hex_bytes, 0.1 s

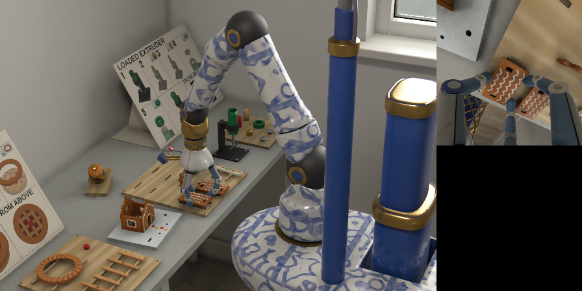R -97 1064 1690, -2 100 -4, 47 4 88, 57, tips 0 -42 146, 27 20 145, -27 20 145. Base. Camera 1085, -2 48 88, 100 4 0

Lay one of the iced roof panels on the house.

8457B37A68737EE7E5B47800800800800800800800800800800800800
